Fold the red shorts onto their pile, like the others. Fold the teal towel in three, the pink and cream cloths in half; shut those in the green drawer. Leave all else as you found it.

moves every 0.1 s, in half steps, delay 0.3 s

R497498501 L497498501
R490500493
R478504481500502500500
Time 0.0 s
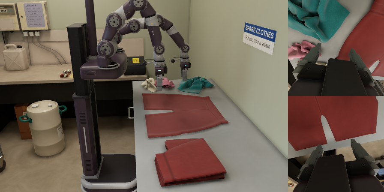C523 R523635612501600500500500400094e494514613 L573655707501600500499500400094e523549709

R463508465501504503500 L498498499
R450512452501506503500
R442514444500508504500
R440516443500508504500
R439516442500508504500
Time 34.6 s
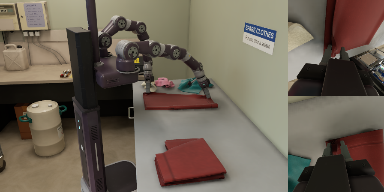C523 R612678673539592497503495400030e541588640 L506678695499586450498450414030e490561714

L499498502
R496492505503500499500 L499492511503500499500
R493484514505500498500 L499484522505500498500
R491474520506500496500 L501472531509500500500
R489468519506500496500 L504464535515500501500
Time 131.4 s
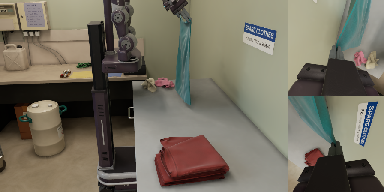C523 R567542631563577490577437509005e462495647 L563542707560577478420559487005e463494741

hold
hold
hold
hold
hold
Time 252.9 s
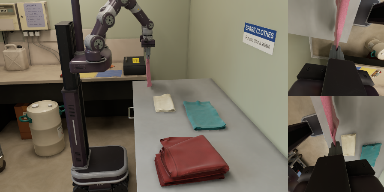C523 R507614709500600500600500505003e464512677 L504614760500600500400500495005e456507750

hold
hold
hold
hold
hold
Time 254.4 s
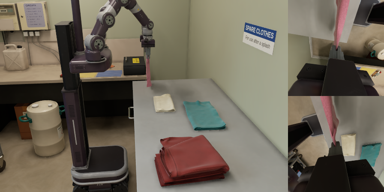C523 R507614709500600500600500505003e464512677 L504614760500600500400500495005e456507750

R506546492501500498500 L507546499
R513554491502500496500 L513554500
R519550491502500496500 L520550500
R526540492503500495500 L527540499
R540532495503500493500 L540530499502500496500
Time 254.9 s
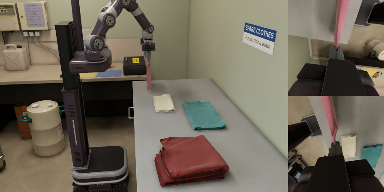C523 R508624708501600501600499505003e468516679 L506624760499600499400499495005e463513752

R553526496503500493500 L554526499503500495500
R562524496503502493500 L563524498501500494500
R566526496503500493500 L564524499501500494500
R562528496503500493500 L560528499
R554530497504500491500 L555532500501498494500
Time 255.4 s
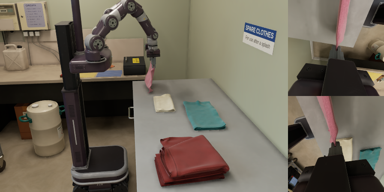C523 R522634707505600503600495505003e477525680 L519634760502600500400502495005e473522752

R552534498504502491500 L553534500502498492500
R552536498502500492500 L551536500502500492500
R550538497502500492500 L548536501502500492500
R550538497504500491500 L550538501
R549538499504500491500 L550538501503500495500
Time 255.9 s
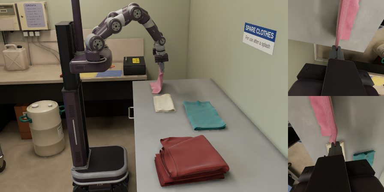C523 R536642707510599506599490505003e486536680 L533643760505600500400505495005e482535752

R549536499502502492500 L547536502501500494500
R540530499502502492500 L537528502501500494500
R527520499 L528520502
R512508499 L515508501
R504500497
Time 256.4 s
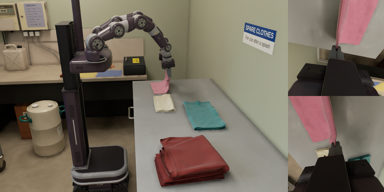C523 R549653707516598508599484504003e492550680 L546653760509600501400509495005e489549753

hold
hold
hold
R496508498500498500500 L496510500
R494520499499498502500 L491522500500498500500
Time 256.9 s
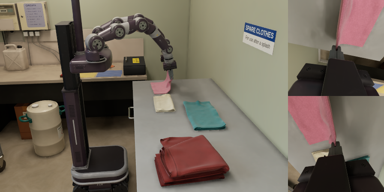C523 R550654707517598508598483504003e493552680 L548654760510600501401510495005e490551753

R489534499498498504500 L487534500
R485542499497498505500 L480540500501496503500
R478542499497498505500 L474542499
R472540498496498505500 L468538498501498503500
R464536496495498506500 L461536497500498504500
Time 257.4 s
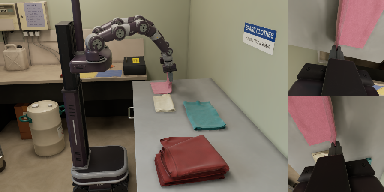C523 R549661708513599507599486506003e494557681 L545661760508600501401508494005e491555753

R458532496497500507500 L457532497499498506500
R454528494497500507500 L453528496
R453524496497500507500 L453524496498500504500
R452522495497498507500 L451520497500500504500
R452520495497498507500 L451518497500498504500
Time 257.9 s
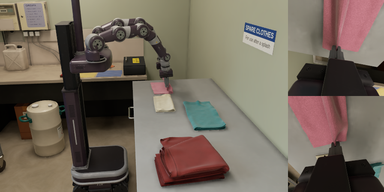C523 R540671707508600504599492507003e494562683 L535671760505600501400505492005e491558753

R452514495497500505500 L447516495500498504500
R450512494497500505500 L447514495
R458508496497498505500 L458508496499498502500
R469504496497498505500 L469504496498498504500
R482502496 L483500499
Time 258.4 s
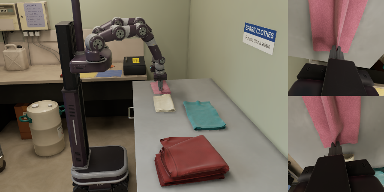C523 R526677706502600501600498508003e492561686 L521677759501600500400501492005e490557754

hold
L496498498502500501500
hold
hold
R493498497500500500533 L492498498500500500531
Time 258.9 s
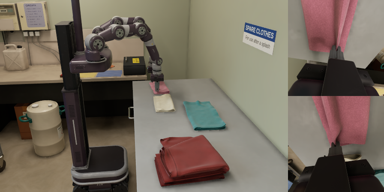C523 R523678706500600500600500509003e491561687 L518678759500600500400500491005e489557754

R488498497 L486498498
R486496498 L482498496
R486496498 L484496497
R484496497 L484494497
R484494497 L486494498
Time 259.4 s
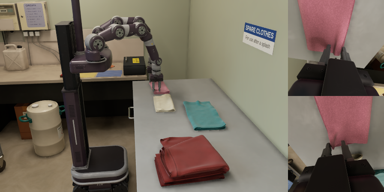C523 R521677706500600500600500509036e490560687 L516678758500600500400500491036e489556754

R490494498 L490496498
L495496497
hold
hold
hold
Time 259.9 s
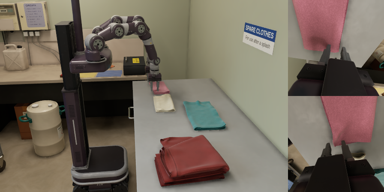C523 R518677705500600500600500509036e490558688 L513677758500600500400500491036e488555754

hold
hold
L500498500
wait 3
R490494498 L490492498
R482486496 L484486497
R476476495 L478478496
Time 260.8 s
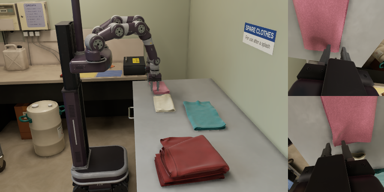C523 R519677705500600500600500509036e490558688 L514677758500600500400500491036e488555754

R475470497 L476470495
R478466496 L478466496
R482464496 L480464495
R486462498 L485462495
R488460497 L490460498
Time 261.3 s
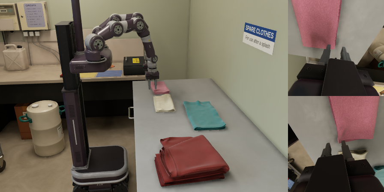C523 R513670704500600500600500509036e487551688 L508670757500600500400500491036e486548754

R491466496 L494464499
R495474497 L495474497
L497486496
R500494500
L500498500
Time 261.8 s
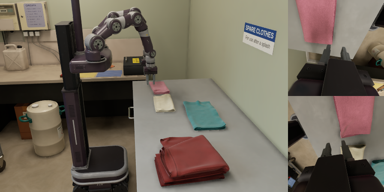C523 R511662704500600500600500509036e484542687 L506662757500600500400500491036e482539753

R498498499
hold
B496496500
B490490499
B482483498
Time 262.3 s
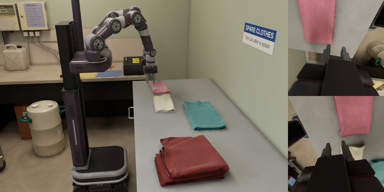C523 R511661704500600500600500509036e484542687 L506661757500600500400500491036e482539753

B475476497
B469469497
B464463497
B459459496
B455456496
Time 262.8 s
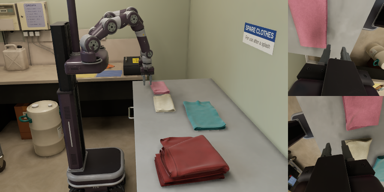C523 R501661692500600500600500508036e474541675 L497662745500600500400500492036e473538741

B453454496
B451452495
B452452495
B453453495
B455455496
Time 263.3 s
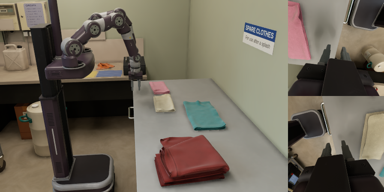C523 R477661662500600500600500506036e452542648 L474661715500600500400500494036e451539714

B458459496
B463463496
B468468497
B474474498
B481482498
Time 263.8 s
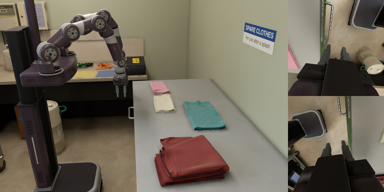C523 R456661636500600500600500505036e430542622 L454661689500600500400500495036e431539688

B488489499
hold
hold
hold
hold
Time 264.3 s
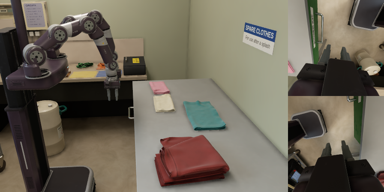C523 R449661628500600500600500504036e422542612 L447661681500600500400500496036e423539678

hold
hold
hold
hold
hold
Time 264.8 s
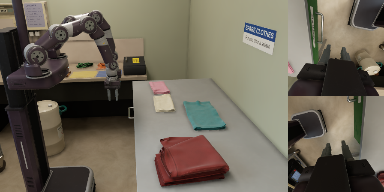C523 R449661628500600500600500504036e422542612 L447661681500600500400500496036e423539679

hold
Re498502499 Le508498502
hold
hold
L500508496501500494500
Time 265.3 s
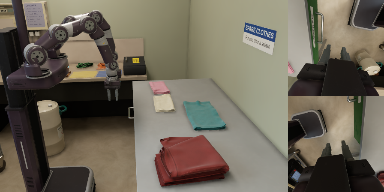C523 R450661629500600500600500504036e422542612 L447661682500600500400500496036e423539679

L502518496502500486500
L506530496501500478500
L511538492499500473500
L511544492501500470500
L511548490499500469500
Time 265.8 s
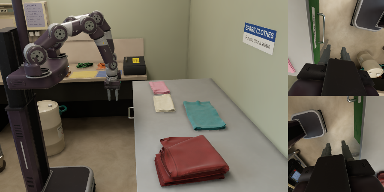C523 R450661629500600500600500504036e421542612 L448666681509600501400509496036e424541678

L515550496502500468500
L517552497502500468500
L517552497502500468500
Re498502499 L520554496502500468500e534584503
L521558497502500468500
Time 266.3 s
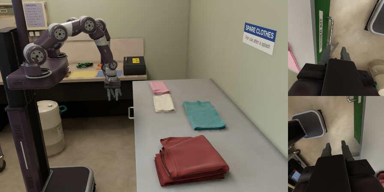C523 R450661629500600500600500504036e421542612 L452679680536593502407536496036e427556678

L522562499501500470500
L530562501502500468500
L533562500502500468500
L527554499501500474500
L520538500501500483500
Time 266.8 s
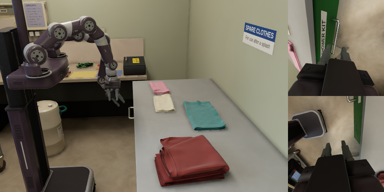C523 R450661629500600500600500504036e421542612 L461697679562578503422562496036e431581679

L511520501501500489500
hold
hold
hold
L503506499
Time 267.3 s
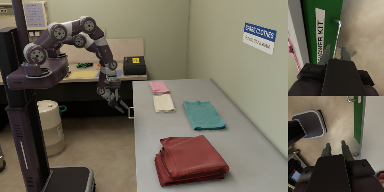C523 R450661629500600500600500504036e421542612 L464705680571571503430571497036e429595678

L509514500
L515524501
L522528501
L522530499
L525528498
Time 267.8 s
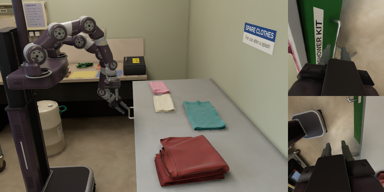C523 R450661629500600500600500504036e421542612 L467708680571570503430571497036e428598678

L521522499
L515512501
L506504501
hold
L498498499
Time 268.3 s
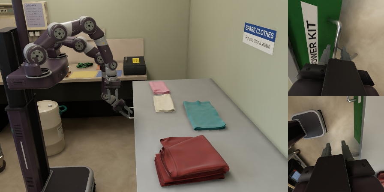C523 R450661629500600500600500504036e421542612 L473715680571571503430571497036e426605678

hold
L499498497500500500464
hold
hold
L494502499
hold
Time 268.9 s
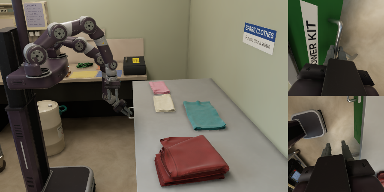C523 R450661629500600500600500504036e421542612 L474715680571570503430571496011e426605678

hold
L487502499
L481500498
L477500498
L480498500
hold
L494498499
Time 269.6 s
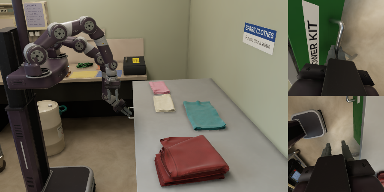C523 R450661629500600500600500504036e421542612 L472715680571570503430571496012e426605678

hold
hold
L483498499
L470498499
L453498498
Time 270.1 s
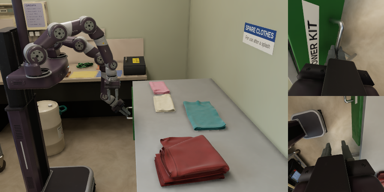C523 R450661629500600500600500504036e421542612 L470715680571570503430571496012e426605678

L442498497
L435498496
L439498498
L439498498
L437498497
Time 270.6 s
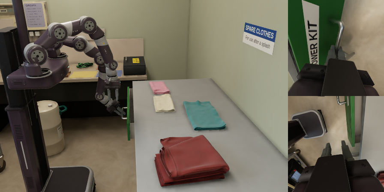C523 R450661629500600500600500504036e421542612 L458715679571570503430571496012e424606678

L436498499
L436498499
L436498499
L435498498e492518507
L435496498
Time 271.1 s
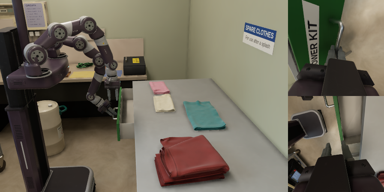C523 R450661628500600500600500504036e421542612 L440715678571570503430571496012e421609680

L438496500
L452496499
L462496500
L479496501
L490496502
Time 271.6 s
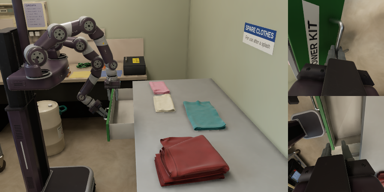C523 R450661628500600500600500504036e421542612 L426715677571570503430571496012e417614682

hold
hold
L486496502
L475496502
L462496500
L458496500
